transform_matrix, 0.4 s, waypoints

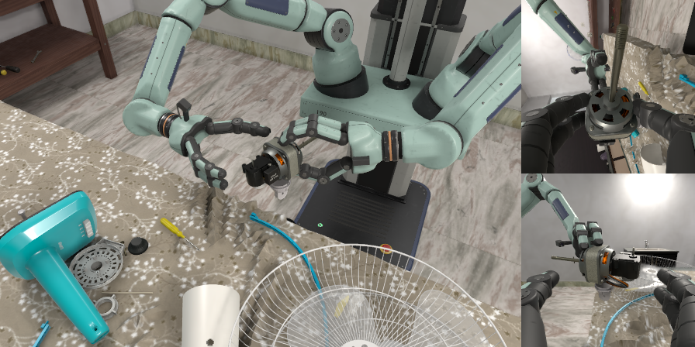R 656 -207 227, 9 100 1, 99 -9 -6, 143, tips 0 -84 177, 15 82 178, -15 82 178. L 623 -100 242, 26 -94 -24, -6 23 -97, 61, tips 0 45 176, 15 -35 178, -15 -42 178. Camera 1224 128 777, -65 -33 -68, -45 90 -1
right matrix: 0.059 0.994 0.089 0.656 -0.012 -0.088 0.996 -0.207 0.998 -0.060 0.006 0.227; gripper: 0.143; thumb: 0.000 -0.084 0.177; index: 0.015 0.082 0.178; middle: -0.015 0.082 0.178
left matrix: -0.964 -0.056 0.261 0.623 -0.267 0.229 -0.936 -0.100 -0.007 -0.972 -0.236 0.242; gripper: 0.061; thumb: 0.000 0.045 0.176; index: 0.015 -0.035 0.178; middle: -0.015 -0.042 0.178

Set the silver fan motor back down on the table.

right matrix: 0.055 0.994 0.089 0.663 -0.019 -0.088 0.996 -0.135 0.998 -0.056 0.014 0.225; thumb: 0.000 -0.083 0.177
left matrix: -0.964 -0.047 0.263 0.623 -0.267 0.223 -0.937 -0.099 -0.015 -0.974 -0.228 0.244; gripper: 0.046; thumb: 0.000 0.011 0.167; index: 0.015 -0.014 0.172; middle: -0.015 -0.022 0.174
